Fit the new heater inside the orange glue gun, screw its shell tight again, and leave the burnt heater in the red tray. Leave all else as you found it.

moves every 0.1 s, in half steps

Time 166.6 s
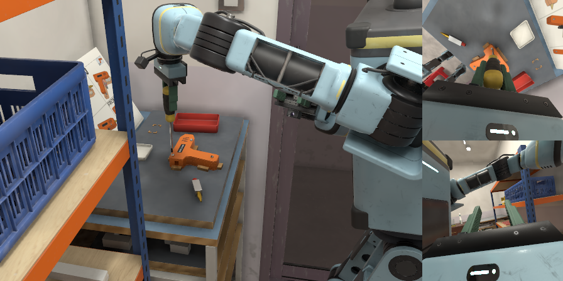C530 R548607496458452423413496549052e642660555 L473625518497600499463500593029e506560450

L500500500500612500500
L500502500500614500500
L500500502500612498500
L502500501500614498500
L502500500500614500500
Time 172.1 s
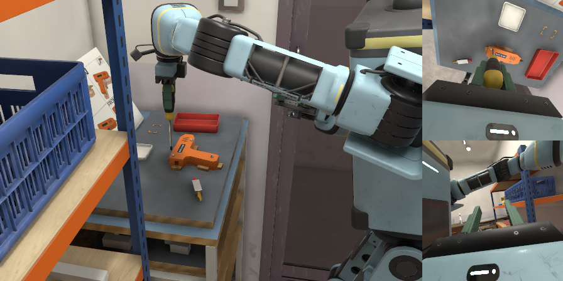C530 R548607496458452423413496549052e642660555 L472624519497600501524500597029e505562449

L500498500500612498500e498504492
L502498500500610498500
L502496500500610500500
L500496500500612498500
L500496500500612498500
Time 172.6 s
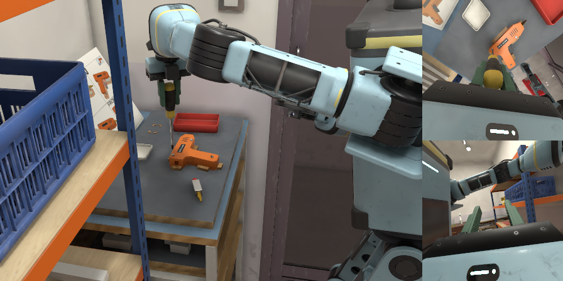C530 R548607496458452423413497549052e642660555 L472623519499600503596500528029e504564447

L500496500500610500500
L502496500500612500500
L502496500500612498500
L500496500500610498500
L500498500500612498500
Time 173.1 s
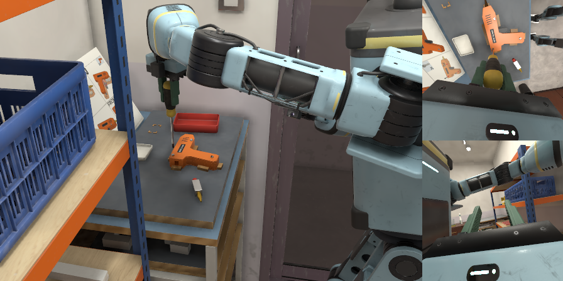C530 R548607496458452423413497549052e642660555 L472621519502600502571500430029e504566447

L500498500500612498500
L500498500500610500500
L500498500500612500500e503498505
L500500500500612498500
L500500500500612498500
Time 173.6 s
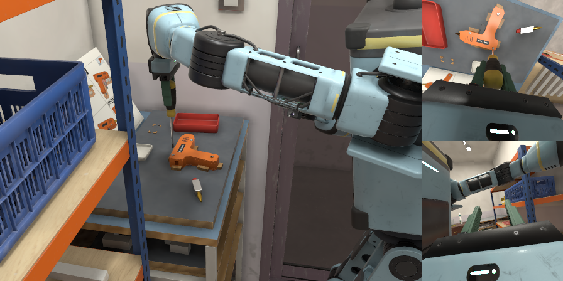C530 R548607496458452423413497549052e642660555 L472621518503600499484500401029e504568450

L500500500500610500500
L500500498500604500500
L500500498500564498500
L500500500500522498500
L500500500500504500500
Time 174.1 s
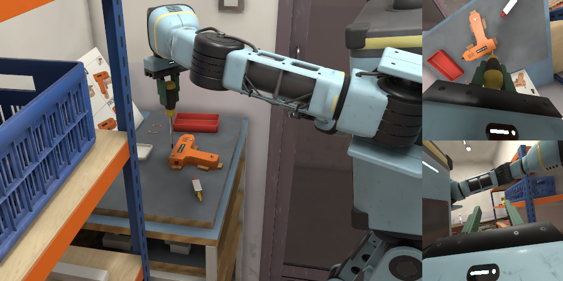C530 R548607496458452423413497549052e642660555 L472621518503600497424500435029e504569451

L500500500
hold
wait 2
L500508500
L500518500
L500520500
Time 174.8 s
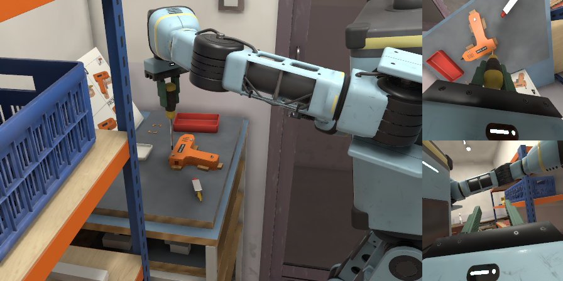C530 R548607496458452423413497549052e642660555 L472623518502600497423500436029e504570450

L500516500
L500512500
L500510500
L500510500
L500510500500498500500
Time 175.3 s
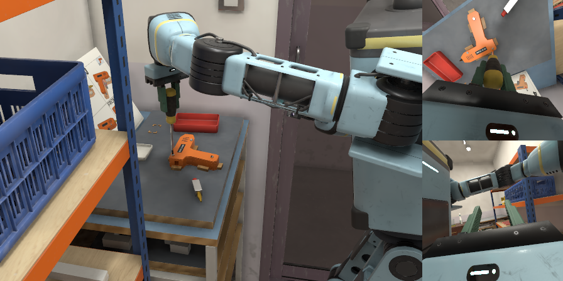C530 R548607496458452423413496549052e642660555 L472627518503600497423500436029e504571450

L500508500500488502500
L498508500500476502500
L498508500500462500500
L498508500500450500500
L500508500500440500500
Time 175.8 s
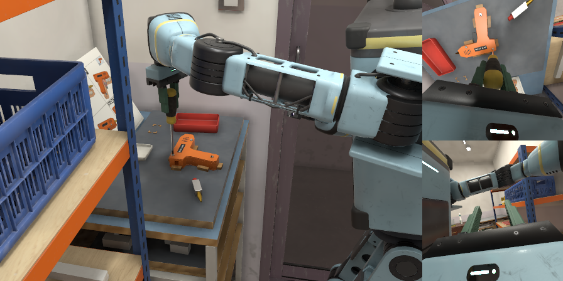C530 R548607496458452423413497549052e642660555 L472627518503600498444500417029e504571450

L500508500500432500500
L500508502500430500500
L502508501500430500500
L502508501502432500500e498494492
L502508501502432500500
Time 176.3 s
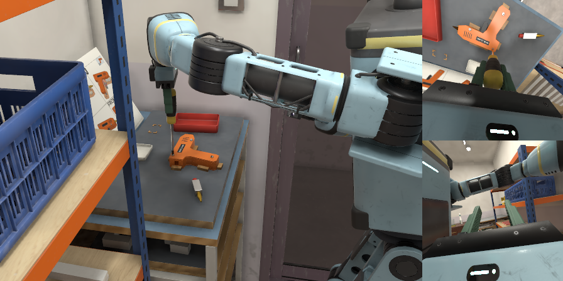C530 R548607496458452423413497549052e642660555 L472627518503600499505499400029e504570449

L502508501502430500500
L503508503502430500500
L503508503502432500500
L503508503502428500500
L501508504504416499500
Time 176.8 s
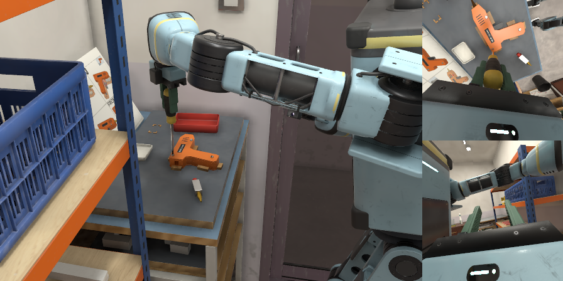C530 R548607496458452423413497549052e642660555 L472627518502600501565499424029e503569448

L501508504504404499500
L501508506504396499500
L501508506504392501500
L501508504504388501500
L499508504504388501500e499488494
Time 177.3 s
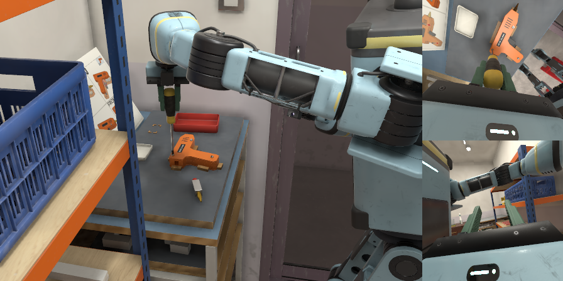C530 R548607496458452423413497549052e642660555 L472627518499600502599500512029e503567447

L499506504504390501500e502486500
L499506504502388501500
L499506504502386501500
L499506504502384501500
L501506504504382501500
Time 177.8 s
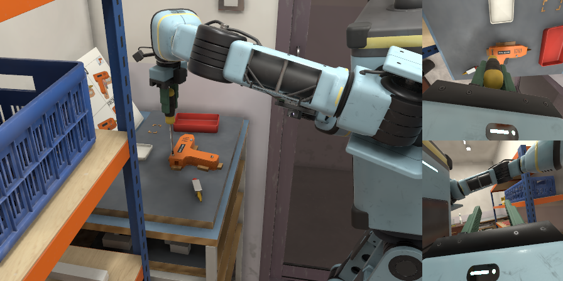C530 R548607496458452423413496549052e642660555 L472627518497600500538501593029e505564449

L501506504505382503500
L501506504503382503500
L499506504502382501500e506490509
L499506504504382501500
L499506504505382503500
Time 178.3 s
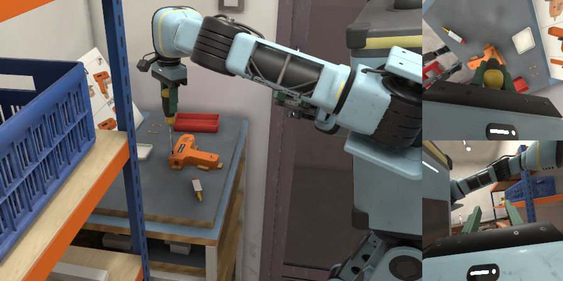C530 R548607496458452423413497549052e642660555 L472627518498600496434502575029e506562452

L499506504503384503500
L499506504503384503500
L499506504503416503500
L497506503505464503500
L497506503
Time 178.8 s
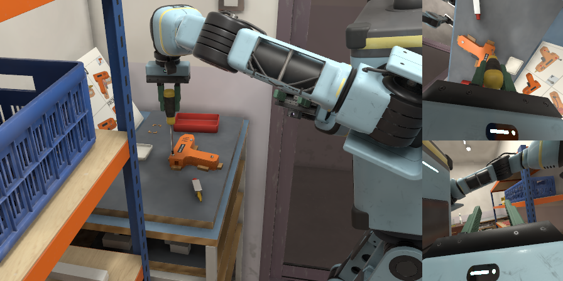C530 R548607496458452423413496549052e642660555 L472627518500600495400500503029e507561453

hold
hold
hold
hold
L497498505500506502500
L497490503499520502500
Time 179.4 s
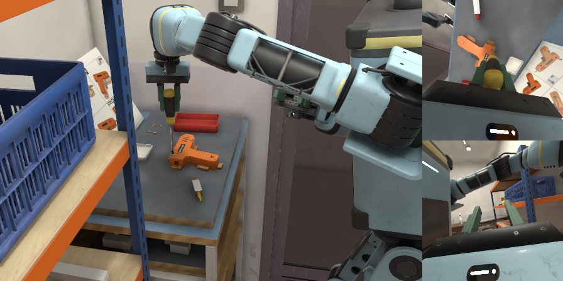C530 R548607496458452423413497549052e642660555 L472627518500600494400501507029e507561454

L497488503501556504500
L498492500500592502500
L500500500500610500500
L500502502500612498500
L500502502500612498500
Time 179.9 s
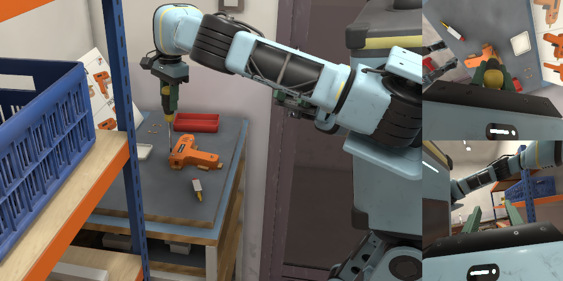C530 R548607496458452423413496549052e642660555 L472625518495600498444499583029e506561450

L500502502500614498500e494502485
L500500500500614500500
L500498500500614500500
L500500502500614498500
L500500502500612498500
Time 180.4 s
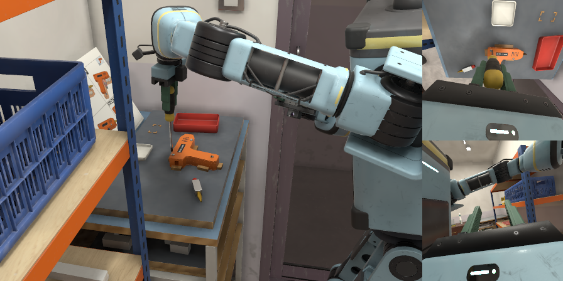C530 R548607496458452423413496549052e642660555 L472625519495600503537499593029e504562447

L502502501500612500500
L502502500500614500500
L502500500500612498500
L502500500500610498500
L500500500500608498500
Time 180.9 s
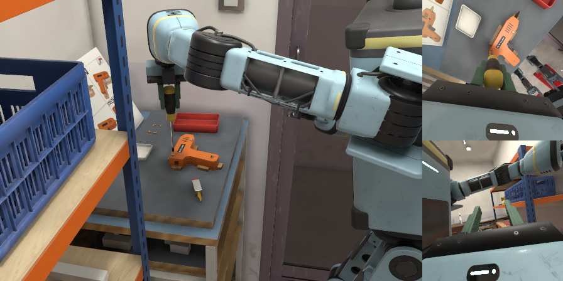C530 R548607496458452423413496549052e642660555 L472625519500600505599499513029e503567445

L500500500500608498500
L502500500500608500500e504504509
L502500500502608500500
L502500500500610498500
L501504498500610498500
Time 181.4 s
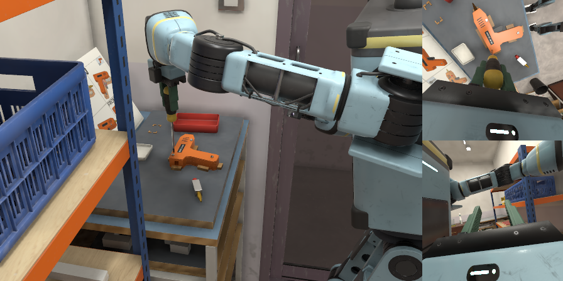C530 R548607496458452423413497549052e642660555 L473626519506600502553499415029e504569448

L500498500500612500500
L500498498500612500500
L500506500500580500500
L500514500
L500512500500472500500
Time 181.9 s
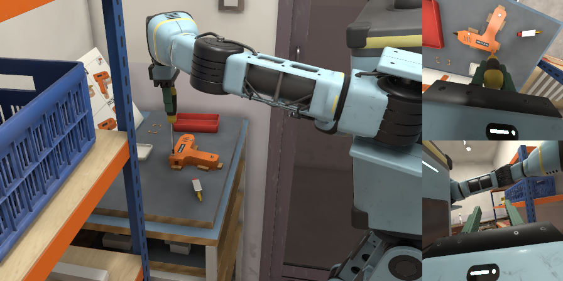C530 R548607496458452423413496549052e642660555 L473626518505600499492499400029e504571450

L500508500500420500500
L500508500500394500500
L500508500500388500500e494492485
L499508502500388500500e494490485
L499508502500388500500e495492487
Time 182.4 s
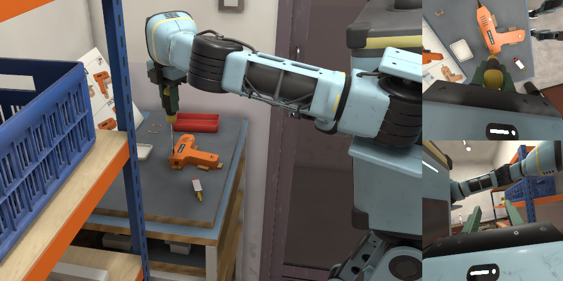C530 R548607496458452423413497549052e642660555 L473626518505600503571499429029e503569448

L499508502500386502500
L499508502502388501500
L499508502502390501500
L499508502502390501500
L497508503502388501500
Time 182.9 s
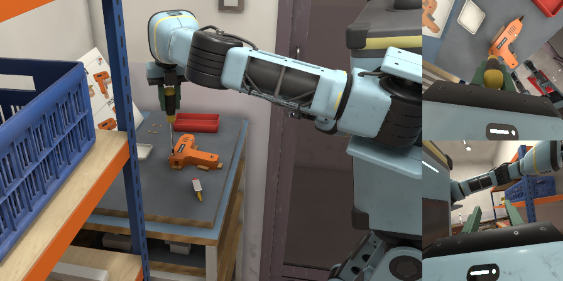C530 R548607496458452423413497549052e642660555 L472626518500600505597499526029e503566446

L499508502502388501500
L499508502502388501500
L499508502502386501500
L499508502502384501500e507486511
L499508502502382501500e509486512
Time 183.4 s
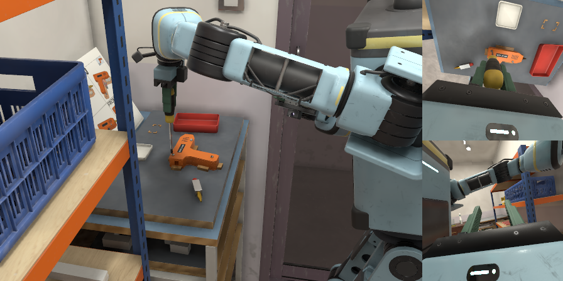C530 R548607496458452423413496549052e642660555 L472626518495600501515500599029e504563447

L499508502502382501500e507492513
L498508500502382501500e507494513
L500508500502384501500
L500508500502384501500
L500508500500384502500
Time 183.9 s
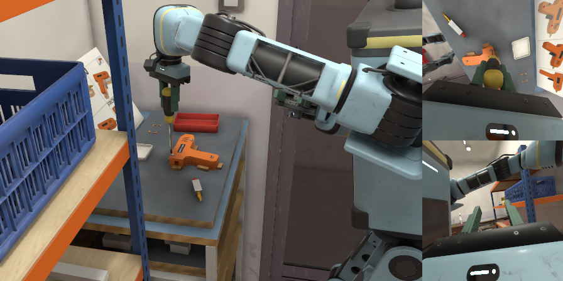C530 R548607496458452423413496549052e642660555 L472626518496600496419499558029e507561451

L500508502500384502500
L500508502502396501500
L500508502502440500500
L500508500502480500500
hold
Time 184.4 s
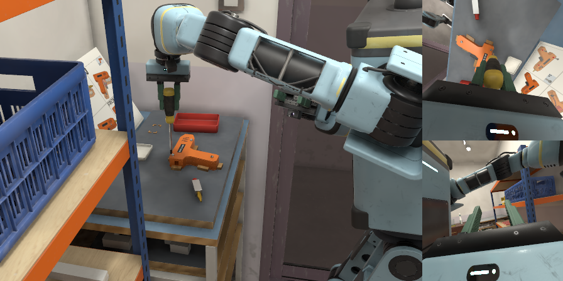C530 R548607496458452423413497549052e642660555 L472626518498600494400498504029e508560454

hold
L500498500501504498500
L498490500501518498500
L498488500500554500500
L500494500500590500500
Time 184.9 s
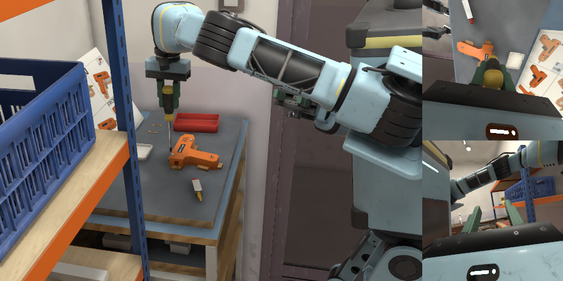C530 R548607496458452423413496549052e642660555 L472624518497600495405499533029e507560453

L500500500500606498500
L498500500500610498500
L499500502500612500500
L500500502500612500500
L502498501500612498500
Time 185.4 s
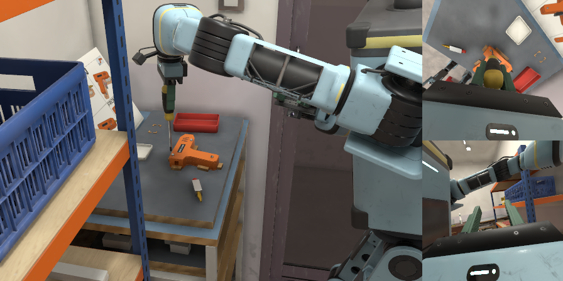C530 R548607496458452423413496549052e642660555 L472624518494600500481499598029e505561449

L500496502500610498500e493502487
L500498502500610498500
L500498502502612500500
L502494501502612500500
L502496500500612498500
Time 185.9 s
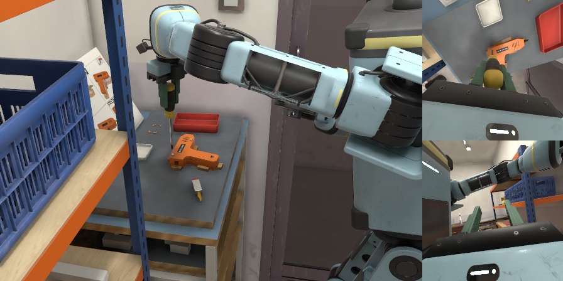C530 R548607496458452423413496549052e642660555 L472623519497600505576499565029e503563445

L502496500500612498500
L500496500500610500500
L502498500500610500500
L502496500500612498500
L502496500500610498500e505502511
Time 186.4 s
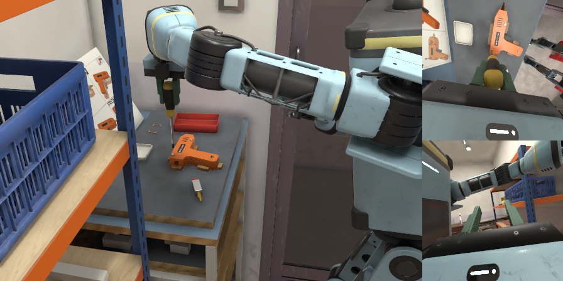C530 R548607496458452423413496549052e642660555 L472622519503600505594499466029e503567446

L502498500500612500500
L500496500500612500500
L500498498500612498500
L500498498500610500500
L500498498500612500500
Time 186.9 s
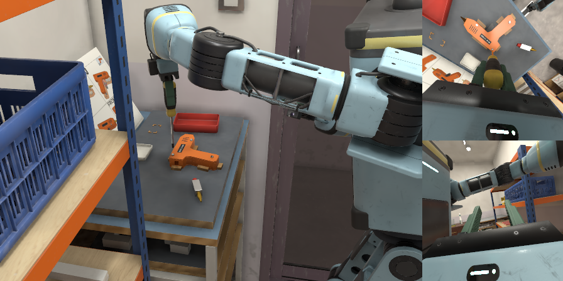C530 R548607496458452423413497549052e642660555 L473621518505600500516499401029e504568449

L500498498500612500500
L500500500500610498500
L500500500500610498500
L500502500500604500500
L500500500500566500500
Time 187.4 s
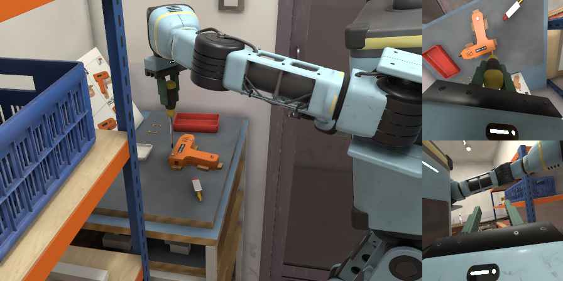C530 R548607496458452423413497549052e642660555 L472621518503600496431499428029e505569452

hold
hold
L500500500500500500500
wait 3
L500510500
L502520500
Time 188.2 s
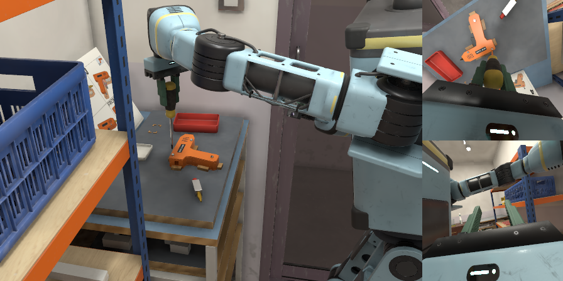C530 R548607496458452423413496549052e642660555 L472622518503600495424499435029e505570452

L502520500
L500514502
L500514502
L500512500
L500510500
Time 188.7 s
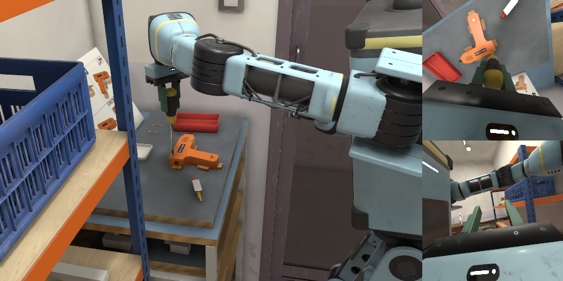C530 R548607496458452423413497549052e642660555 L473627518503600495424499435029e504572452

L500510500500498500500
L500508500500488500500
L500508500500476500500
L500508500500462500500
L500508500500450500500
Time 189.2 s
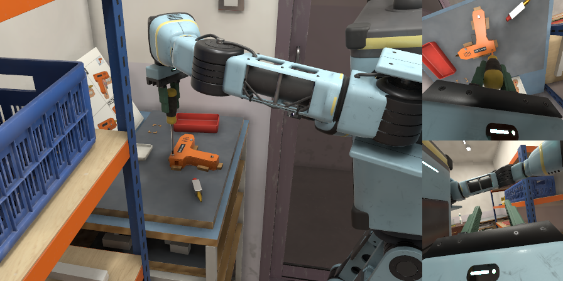C530 R548607496458452423413497549052e642660555 L473627518504600495440498420029e504572452

L500508500500440500500
L500508502500434498500e502496500
L502508501500430498500
L504508501500430500500
L504508501502430500500
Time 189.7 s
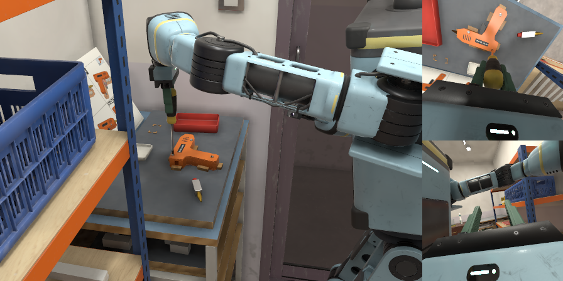C530 R548607496458452423413497549052e642660555 L473627518504600498499498400029e504571451

L502508501501430498500
L503508503501432498500
L503508503503432497500
L503508503503430497500
L503508503503428497500
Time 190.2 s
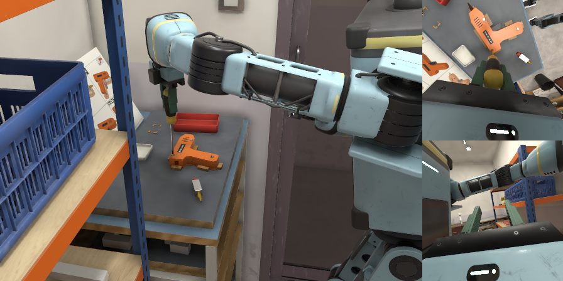C530 R548607496458452423413497549052e642660555 L472627518504600501561498420029e503570449

L503508505504416499500
L503508505504404499500
L501508506504396499500
L501508504504392499500
L501508504504388499500
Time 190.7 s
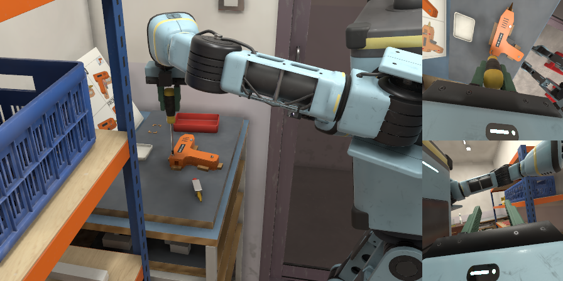C530 R548607496458452423413497549052e642660555 L473627519501600504600500491029e503568446

L501508504504388499500e500486492
L501508504504388499500
L501508504504388499500
L501508504504386499500
L501508504504388501500
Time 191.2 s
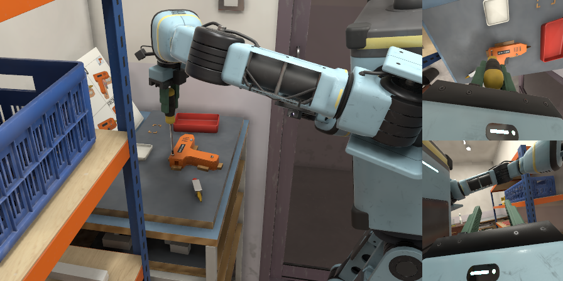C530 R548607496458452423413496549052e642660555 L472627518495600503557500582029e503565446

L501508504504386501500
L501508504504384501500
L501508504504384501500
L499508504504382501500
L499508504504382501500
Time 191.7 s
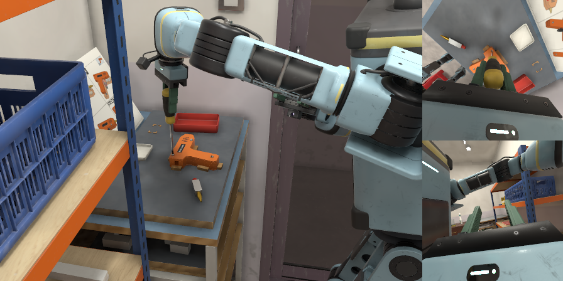C530 R548607496458452423413496549052e642660555 L472627518495600495443501582029e505563450

L501508504505382503500e507492511
L501508504505384503500e506492509
L499508504505382503500
L499508504505412503500
L499508504505460503500
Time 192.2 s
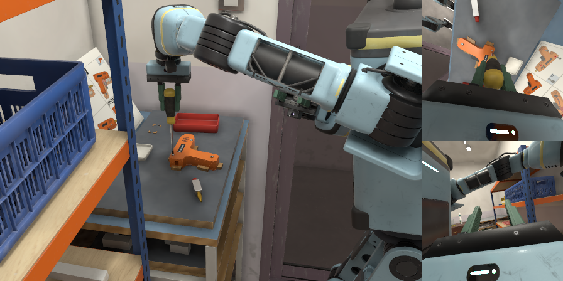C530 R548607496458452423413496549052e642660555 L473627518499600492400499504029e508561454

hold
L497508503504498501500
hold
hold
L497508505
hold
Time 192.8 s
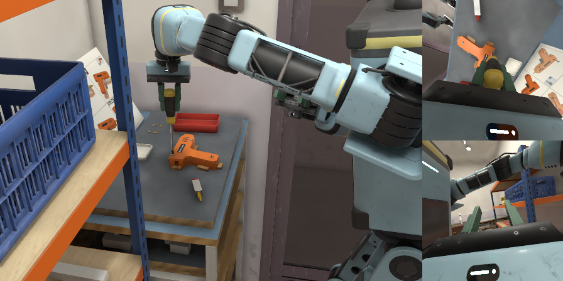C530 R548607496458452423413496549052e642660555 L473627518499600492400500502029e508561454

hold
L497498503502506501500
L497490503501518504500
L497488503501556504500
L497492503502594501500
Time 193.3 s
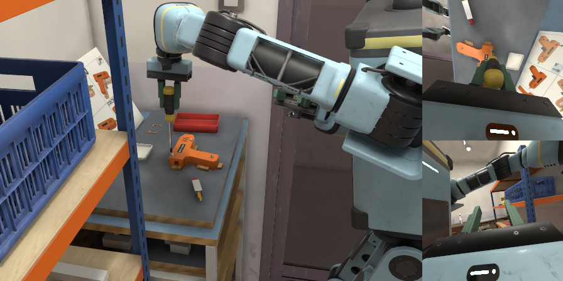C530 R548607497458452423413496549052e642660555 L472625518495600493405498532029e507560453

L500500500500610498500
L500502500500612498500
L499502502500612498500
L499502504500614500500
L500500502500614500500
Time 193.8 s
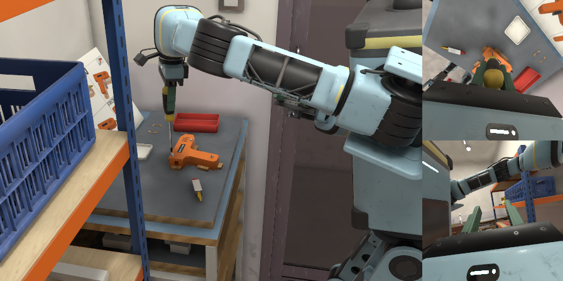C530 R548607496458452423413496549052e642660555 L472625519492600501483498599029e505562448

L502500501500612498500
L500502502500614498500
L500502502500614500500e495508489
L502500501500610500500
L502500500500610498500
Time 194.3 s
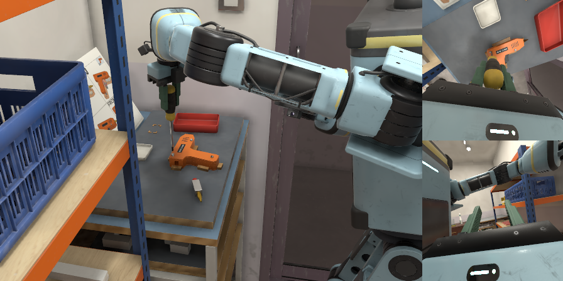C530 R548607496458452423413496549052e642660555 L472625519496600507578498562029e503564444

L502502500500608498500
L502500500500608500500
L502500500500608500500
L502500500500608498500
L502500500500608498500
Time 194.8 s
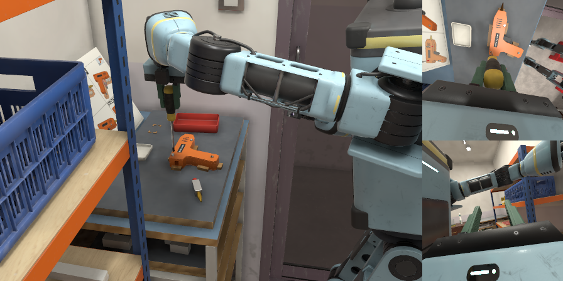C530 R548607496458452423413497549052e642660555 L473625519504600507597498475029e502569445

L502500500500608498500
L502500500500610500500
L502500500500608500500
L500500498500608500500
L500500498500612498500
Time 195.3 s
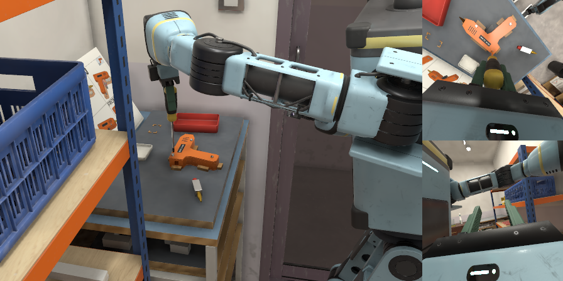C530 R548607496458452423413497549052e642660555 L473625519508600500519498402029e504571450

L500504498500588498500
L500512498500542500500
L500512500500486500500
L500510502500432500500e495496489
L500510502500400500500
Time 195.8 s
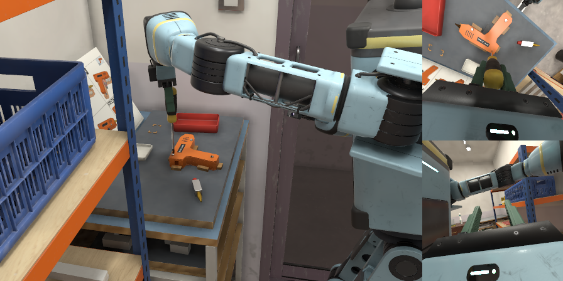C530 R548607496458452423413497549052e642660555 L473626518508600500522498403029e504571451

L500510502500392500500
L500510502500390500500
L499510502502388500500
L499510502502388501500
L499510504502388501500
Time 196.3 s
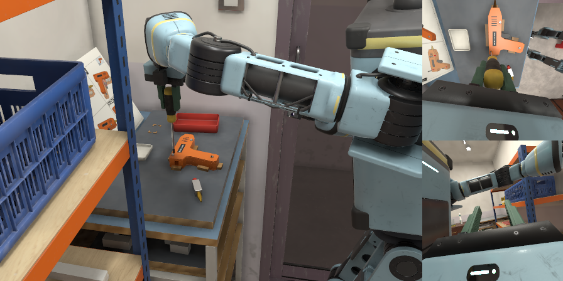C530 R548607496458452423413497549052e642660555 L473626519504600506595498469029e502569446

L499510504502388501500
L497510505502388501500
L497510503502388501500e500484492
L497510503502390501500
L496510501502388501500
